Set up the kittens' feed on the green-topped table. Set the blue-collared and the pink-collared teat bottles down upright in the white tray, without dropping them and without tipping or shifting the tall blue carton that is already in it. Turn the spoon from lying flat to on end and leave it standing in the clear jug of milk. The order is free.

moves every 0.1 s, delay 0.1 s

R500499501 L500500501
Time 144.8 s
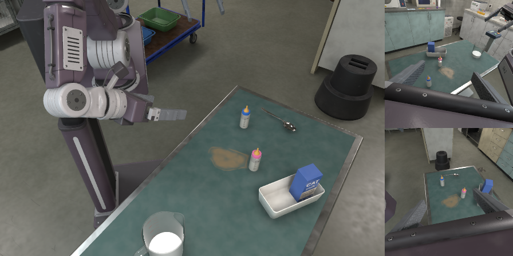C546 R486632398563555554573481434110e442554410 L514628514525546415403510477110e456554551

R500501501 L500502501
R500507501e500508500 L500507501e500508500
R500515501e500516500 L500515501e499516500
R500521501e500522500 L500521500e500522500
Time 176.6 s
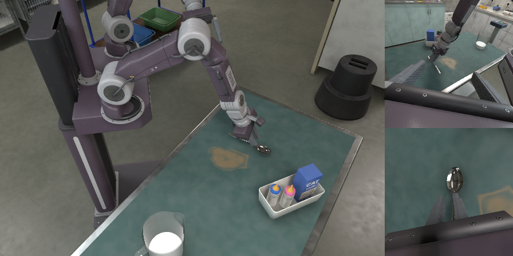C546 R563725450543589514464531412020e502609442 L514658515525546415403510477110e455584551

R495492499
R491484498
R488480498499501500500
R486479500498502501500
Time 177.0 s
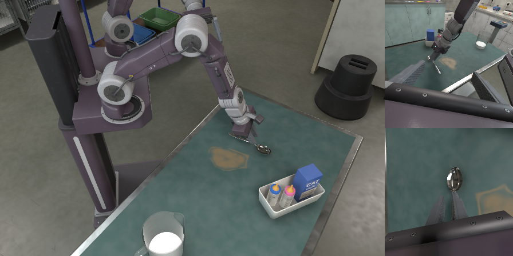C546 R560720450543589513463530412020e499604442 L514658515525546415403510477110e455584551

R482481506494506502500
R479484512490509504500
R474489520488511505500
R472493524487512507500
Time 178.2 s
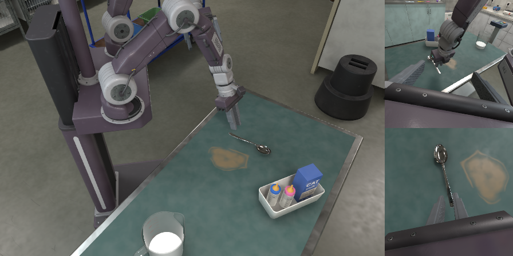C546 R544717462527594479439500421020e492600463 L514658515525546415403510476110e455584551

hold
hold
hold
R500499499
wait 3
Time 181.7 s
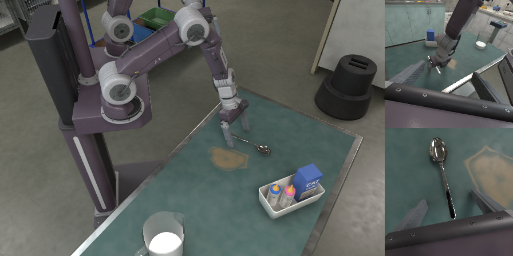C546 R548730459527594479439500421094e500610463 L514658515525546415403510477110e456584551

R499500499500500500460
R499500499500500500460
R499500499500500500460
R500500499500500500465
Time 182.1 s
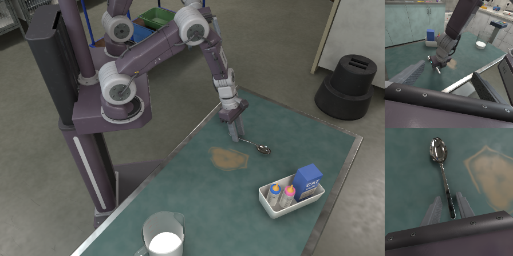C546 R548730459527594479439500421024e500610463 L514658515525546415403510477110e456584551

hold
hold
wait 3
R499492500
R499481499
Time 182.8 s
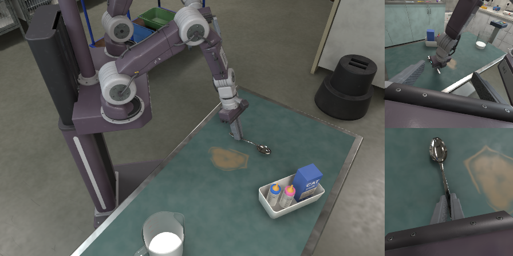C546 R548730459527594479439500421010e499610463 L514658515525546415403510477110e456584551

R499469495500499498500
R498460490500497496500
R495456481499492494500
R493457473498487494500
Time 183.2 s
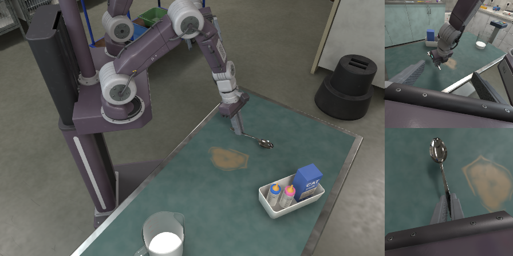C546 R548716457532593480442502419010e491598458 L514658515525546415403510477110e455584551

R492461468497484494500
R491465466496482495500
R488466464496482495500
R486466461495482495500
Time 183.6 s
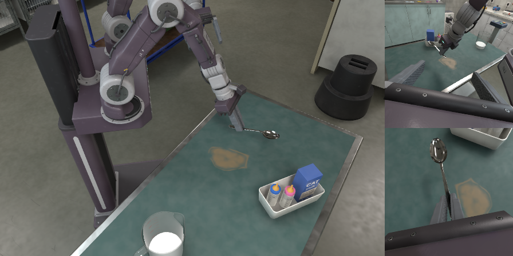C546 R545700443544589486463503407010e477585447 L514658515525546415403510477110e456584551

R483466458493482496500
R481468457492483496500
R480470456490484497500
R479471457489485499500
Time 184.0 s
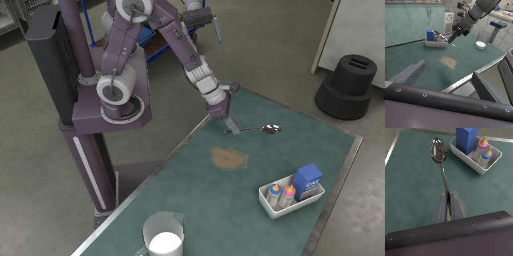C546 R538686426552585491488496401010e460578439 L514658515525546415403510477110e456584551

R479473458487486501500e469493499 Le500500500
R479475459485487502500
R477478457483487504500
R477478460483488506500
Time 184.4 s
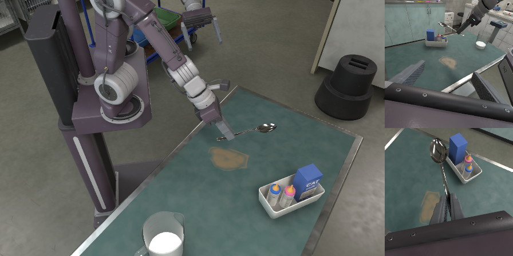C546 R529675409554583486509478403010e448576440 L514658515525546415403510477110e456584551

R479483464484490508500
R480483466484491508500
R481484468485491509500
R481485469485491510500
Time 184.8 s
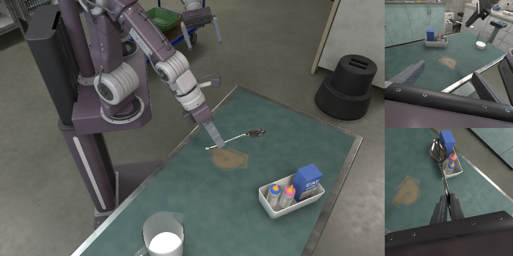C546 R520668395547585476527460413010e443576442 L514658514525546415403510477110e456584551

R481486470485491511500
R482486471485492512500
R483486472486493513500
R482487473486493513500
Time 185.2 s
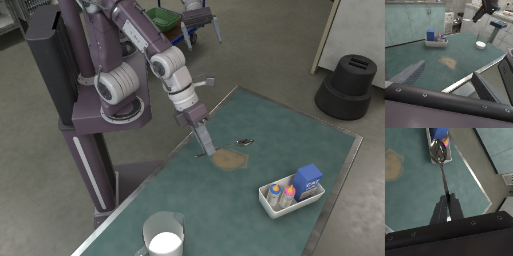C546 R512662383537585464545449427010e442576443 L514658515525546415403510477110e456584551

R482488474486493513500
R482488474486493514500
R483488475487494515500
R483489476488494515500
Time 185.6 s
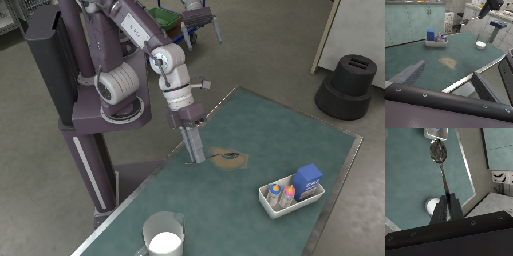C546 R503658372524583450562448442010e442576443 L514658515525546415403510477110e456584551

R483490476488495515500
R483491476488495516500
R483491477489495516500
R483491477489495516500
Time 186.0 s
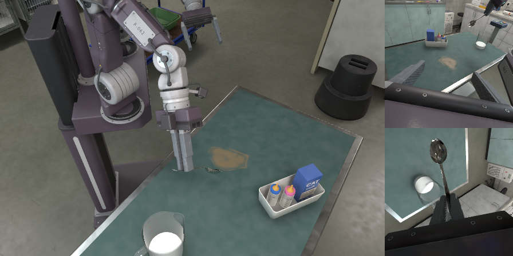C546 R495654362510578438577455455010e444576442 L514658515525546415403510477110e456584551

R483492477489496517500
R483492478490496517500
R483493478491497517500
R483495477491497518500
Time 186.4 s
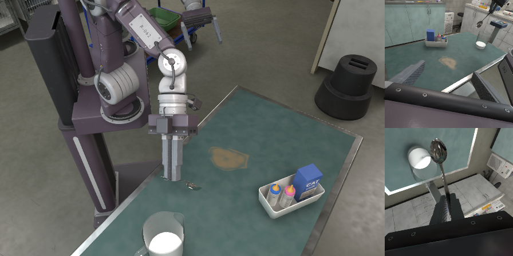C546 R488651353496569428589470466010e447576439 L514658515525546415403510477110e456584551

R482497474491498518500
R481499472492499517500
R484504471495500515500
R490510472497501512500
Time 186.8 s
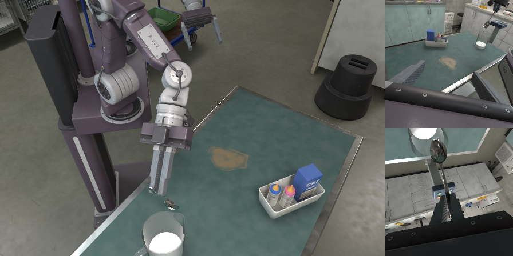C546 R479650341481558420595490470010e454578432 L514658515525546415403510476110e456584551

R498514479499501508500
R504514487500501504500
R504509494501500502500
hold
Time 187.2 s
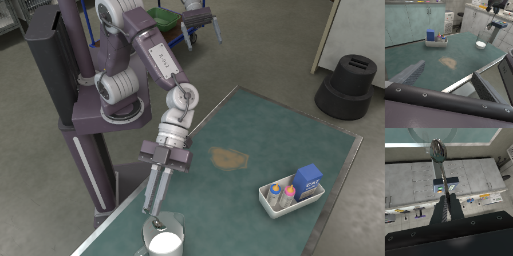C546 R479655333474554420595500469010e460581424 L514658514525546415403510476110e456584551

R500500501
hold
hold
hold
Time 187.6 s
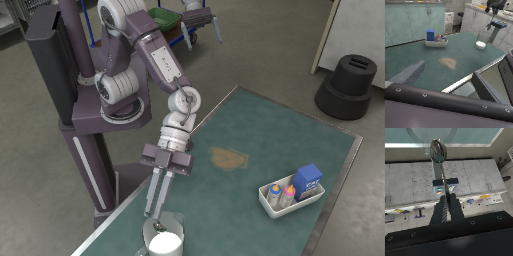C546 R479656333474555420595500469010e460581424 L514658514525546415403510477110e456584551

hold
R500499501
R500499502
hold
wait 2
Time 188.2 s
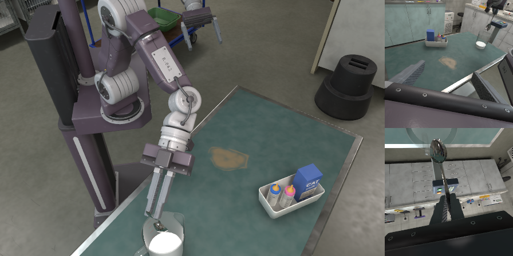C546 R479656333474555420595500469010e460581424 L514658514525546415403510477110e456584551

R499508500
R499518500
R499530501
R500538501
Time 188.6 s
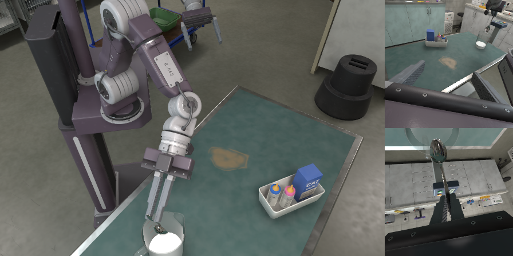C546 R479663333474555420595500469010e464583421 L514658514525546415403510477110e456584551

R500544501
R500546501
R499544501
R499539501
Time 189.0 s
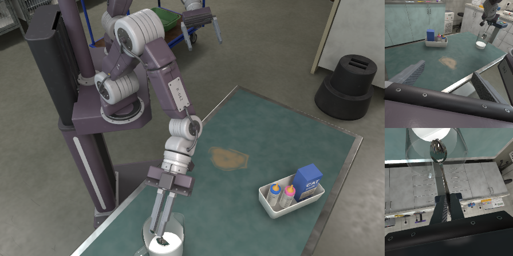C546 R479682333474554420595500469010e473591412 L514658514525546415403510476110e456584551

R499531501
R499524502
R500518501
R500513501
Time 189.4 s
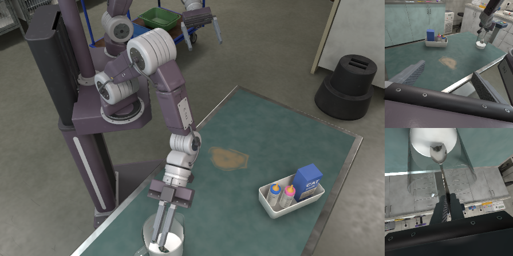C546 R479693333474555420595500469010e478598406 L514658514525546415403510476110e456584551

R499507501
hold
R499499501
hold
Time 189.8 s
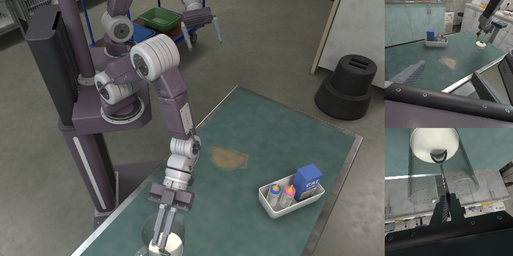C546 R479695333474555420595500469010e479599405 L514658514525546415403510477110e456584551

hold
hold
R499499501500500500516
hold
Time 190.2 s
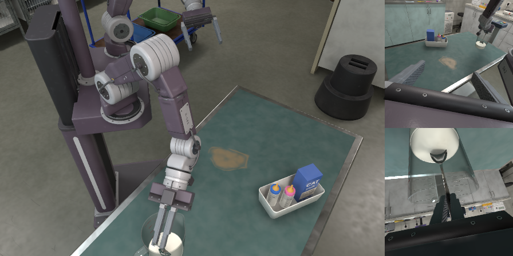C546 R479695333474555420595500469010e479599405 L514658514525546415403510477110e456584551

hold
hold
R500498501
R501494504
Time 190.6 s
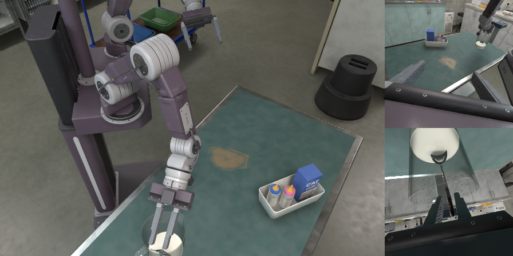C546 R479695333474555420595500469026e479599406 L514658514525546415403510477110e456584551

R502488509
R503481515
R505474519
R505466523
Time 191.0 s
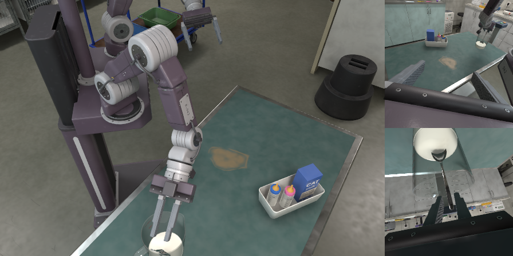C546 R481688339474555420595500469026e477593412 L514658514525546415403510477110e456584551

R504461526
R498456525
R492455522
R487457518
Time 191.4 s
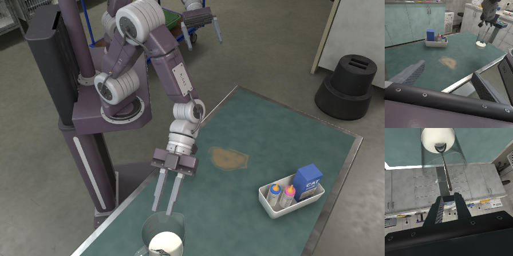C546 R481671349475555420595500470026e467583425 L514658514525546415403510477110e456584551

R487463514
R490472510
R494481507
R497490504
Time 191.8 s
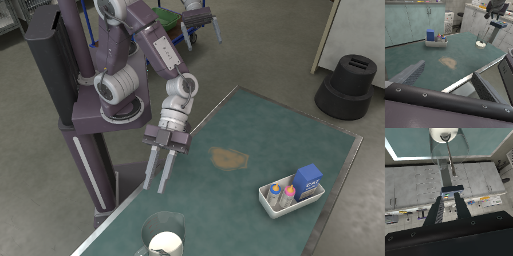C546 R477659353475555420595500470026e456578434 L514658515525546415403510477110e456584551

hold
hold
hold
hold
